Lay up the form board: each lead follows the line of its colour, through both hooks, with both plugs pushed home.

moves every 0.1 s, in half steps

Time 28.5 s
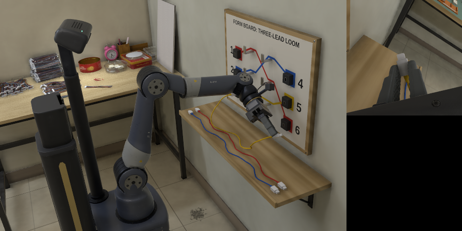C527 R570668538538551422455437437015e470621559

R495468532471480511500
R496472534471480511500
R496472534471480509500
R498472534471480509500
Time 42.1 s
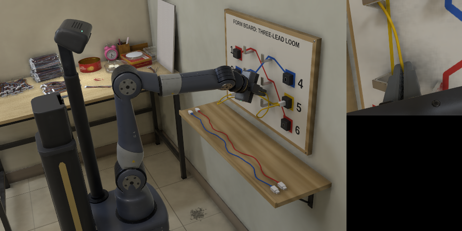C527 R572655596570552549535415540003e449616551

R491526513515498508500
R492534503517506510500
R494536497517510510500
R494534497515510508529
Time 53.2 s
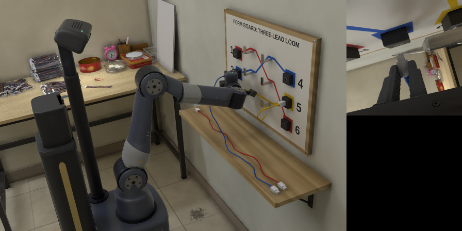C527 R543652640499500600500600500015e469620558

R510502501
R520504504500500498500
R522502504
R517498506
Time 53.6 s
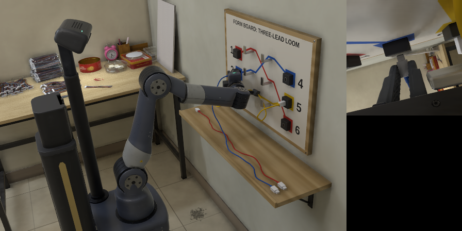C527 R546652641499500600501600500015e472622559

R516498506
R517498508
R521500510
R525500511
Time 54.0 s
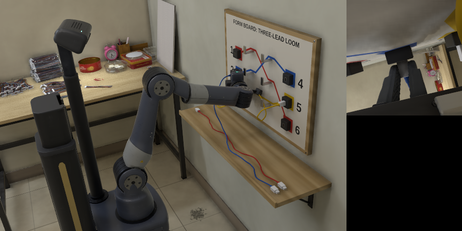C527 R549652642498500600501600500015e475623560

hold
R517500508
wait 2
R508500505
R500500502
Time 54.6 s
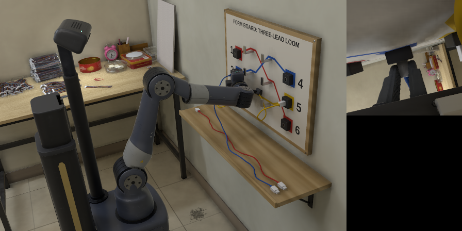C527 R549652642497500600501600500015e476623560

R498500500
R498500500500502500515
hold
hold
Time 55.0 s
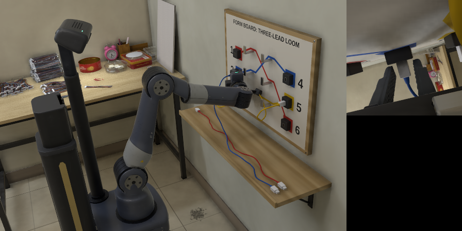C527 R549652642499499600501600501030e475623560

hold
R499498494
R495498473500502500500
R491498449496504502500
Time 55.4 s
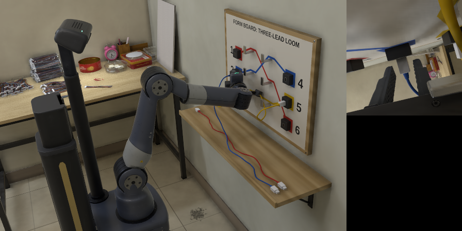C527 R548652640499500600501600500030e473622559

R487500432487510505497
R483500428479516508500
R483502428473518507500
R483504428469520509500
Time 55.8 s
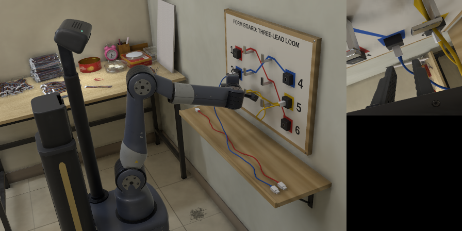C527 R545653623511517598495599484027e461618553

R484506426469522511500
R486506426471520511500
R488510422471520511500
R488516420471520511500
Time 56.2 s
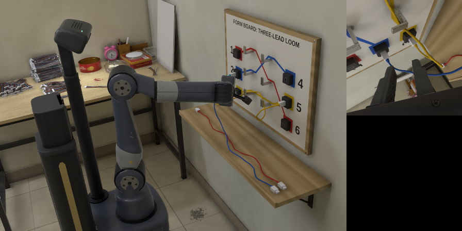C527 R541655606524539589482592465027e447615550

R490518419471522511500
R494520419469522511500
R498522419471520511500
R501524418470522513500
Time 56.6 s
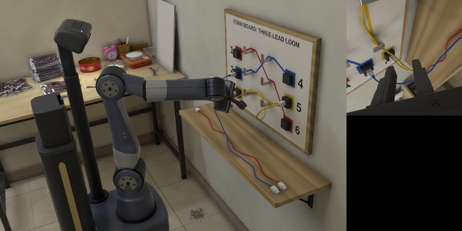C527 R540660588533559573468580450027e438615549

R504526420470522513500
R506526422470522513500
R510528421470522513500
R514528421471522511500
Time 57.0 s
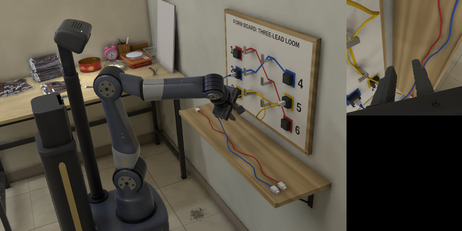C527 R542666571538576552451564441027e437615550

R518530421471522511500
R520530422471524511500
R522532422471524511500
R524532422471522511500
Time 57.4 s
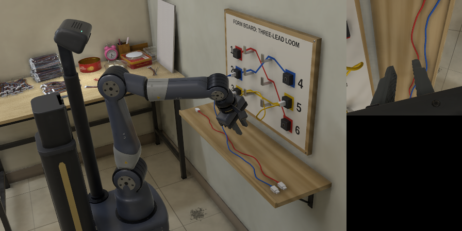C527 R545671556538587531437549439027e440615549

R526534422471522511500
R528536424471522509500
R530538427471524509500
R532540429471524511500
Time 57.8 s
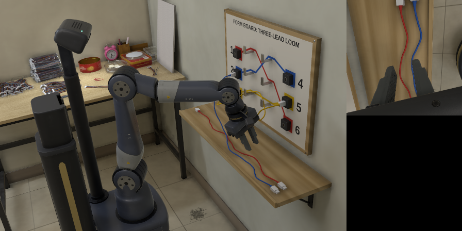C527 R552680537533594502422529444027e449616548

R533542431471522511500
R533546433471522511500
R533550437473524511500
R532550441473522511500
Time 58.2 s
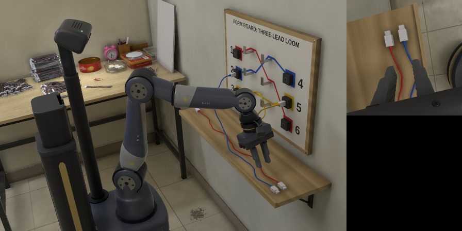C527 R559690523523595478411510455027e462618546

R527544449477518510500
R520534462481514506500
R510520479490510503500
R503506494496504502500
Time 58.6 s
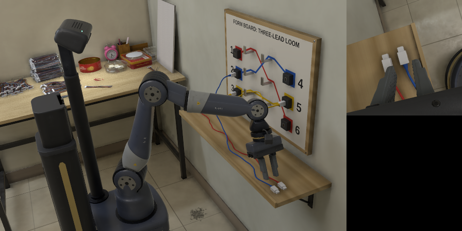C527 R563696516516593465407502463027e473621546

hold
hold
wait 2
R503514494500498502497
R505530490500498504500
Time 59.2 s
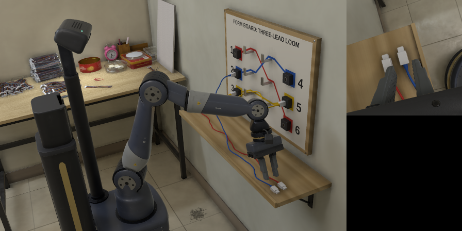C527 R563696516516592465407501462027e474622545

R505536486
R505532486500500502500
R503526490
R503518492
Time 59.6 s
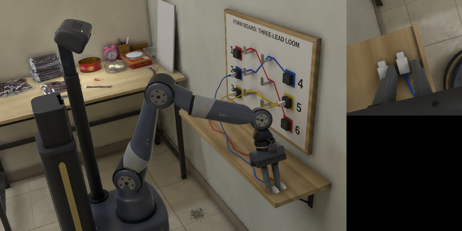C527 R564705513513593465408499462024e478623544

R500510496
hold
hold
R500498500500498500476
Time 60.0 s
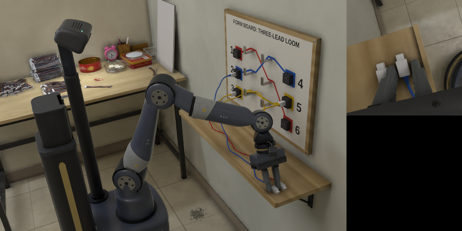C527 R565706512513593465408499462024e478624544

hold
hold
hold
hold
hold
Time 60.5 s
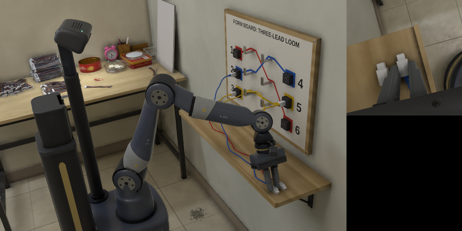C527 R565706512514593465408499461015e478624544

R494476501
R490450503504498498500
R489436507513492495500
R493432511523486492500
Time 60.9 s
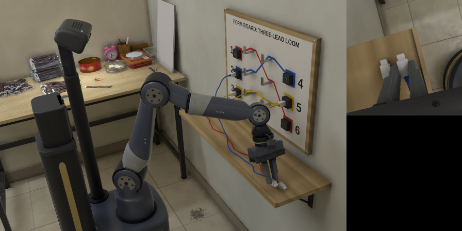C527 R563697513516594469409502459015e473622544

R498434516527482491500
R500438518529482491500
R502442520531480491500
R504442523531480489500
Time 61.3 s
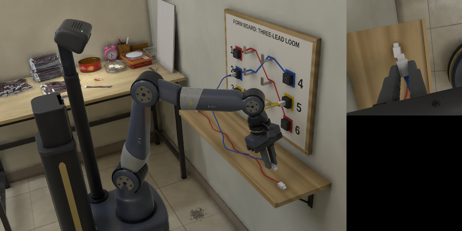C527 R563684517526596493416518448015e467620542

R503446524529480489500
R505446527529480489500
R505446529529480489500
R505448531529480489500
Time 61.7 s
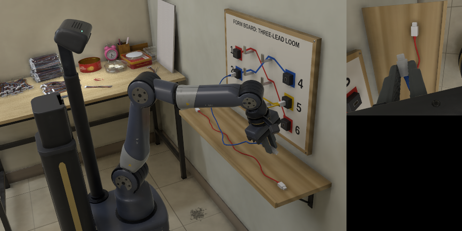C527 R564672523533593518427537442015e466619540

R505450531530480487500
R507452531530478487500
R507452531530478487500
R505452531529480489500
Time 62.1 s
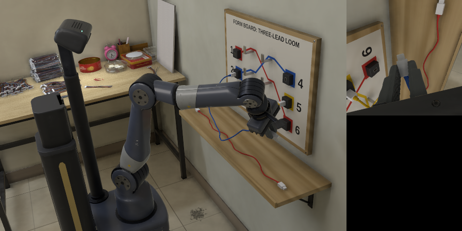C527 R565662529536584540440554441015e467620538

R505452533529480489500
R507456533530480487500
R507456533530480487500
R505456533530478487500
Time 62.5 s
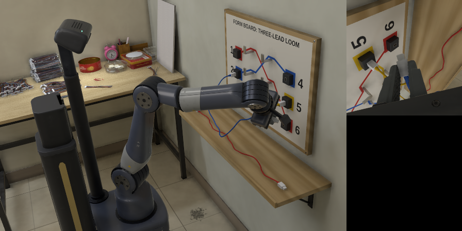C527 R567651537535568565456573447015e471622535

R505458531530478487500
R507458531530480487500
R507460533530480487500
R507462533530478487500
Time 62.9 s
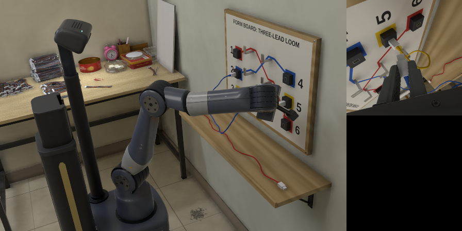C527 R568642544529549582472587459015e476625532

R509464533530478487500
R511466533530478487500
R511470533530480487500
R511472533529480489500
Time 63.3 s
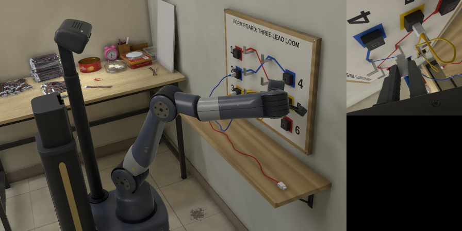C527 R570635551518527594486596475015e484629530

R512476535530478487500
R515480534530480487500
R515482532527482489500
R511486525523484490500
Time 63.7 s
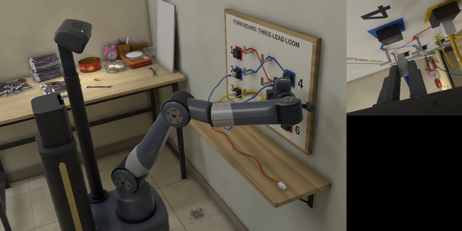C527 R574630558504506600498600494015e493635529

R507492515513490495500
R502496504
hold
hold
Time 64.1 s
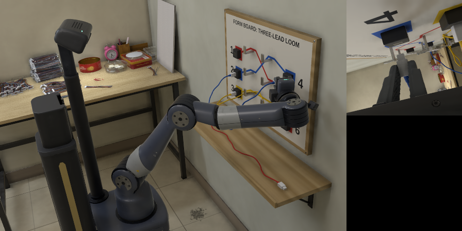C527 R575630560500500600500600500015e496637530

hold
hold
hold
hold
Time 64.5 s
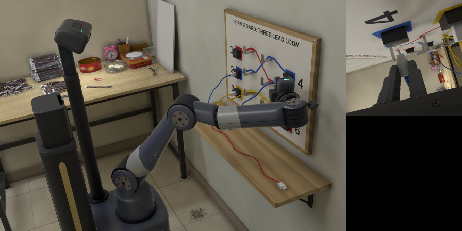C527 R575630560500500600500600500015e496637530

hold
hold
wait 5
R505500507500498498500
R511500513500496496500
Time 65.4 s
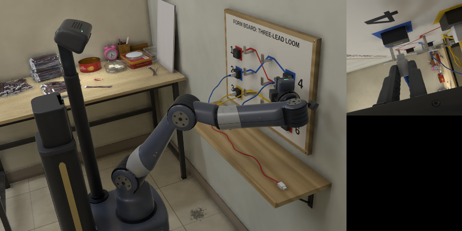C527 R575630560500500600500600500015e497638530

R515500514500496498500
R513498509
R514498505
R514498505
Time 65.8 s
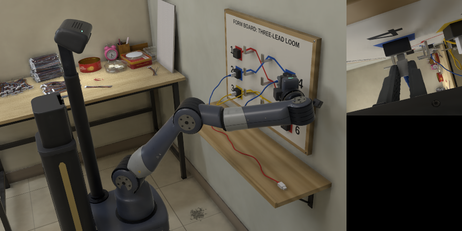C527 R579630563498500600501600500015e501641530

R513500507
R519500510
R525500513
R529498515
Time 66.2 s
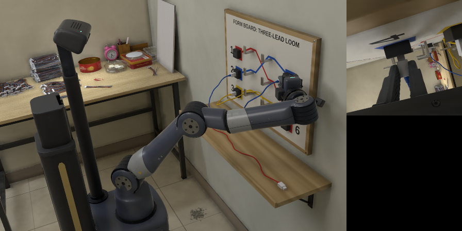C527 R579630563495501600502600499016e504645529

R525498513
R513498509
hold
hold
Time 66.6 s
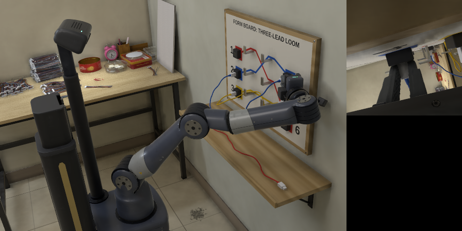C527 R581630563496501600501600499015e505646529

hold
hold
hold
hold
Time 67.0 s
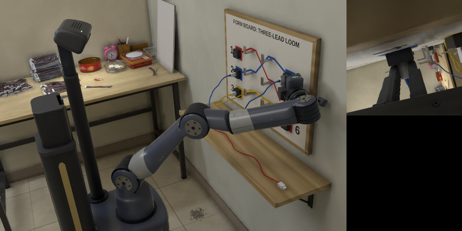C527 R581630563496501600501600499015e505646529

R504498504
R500498502
R498498502
R496498502500502500515
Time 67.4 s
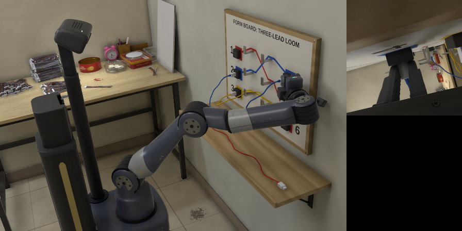C527 R581630564498500600501600500015e504644530

hold
hold
hold
R498500496
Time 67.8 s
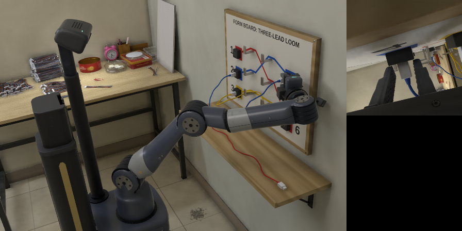C527 R581630564498500600501600500030e503643530

R496498477
R492498459498500502496
R486498458491508507500
R481500468485518512500
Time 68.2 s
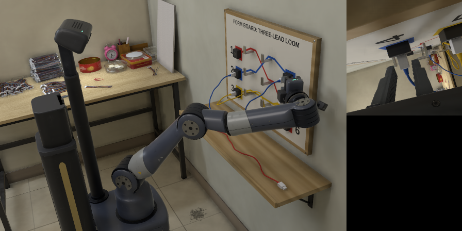C527 R581630558499502600500600498026e502643527

R478498482480522514500
R477502488478522516500
R470504495476522518500
R462504500476522518500
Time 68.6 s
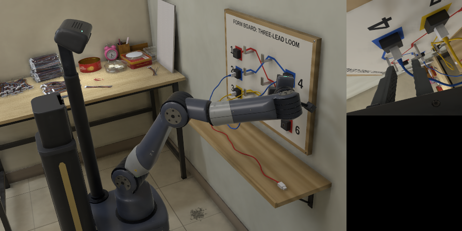C527 R575631554516519597485597483026e489632529

R455506505476522518500
R453510509476522518500
R452514513476520518500
R450518517476520518500
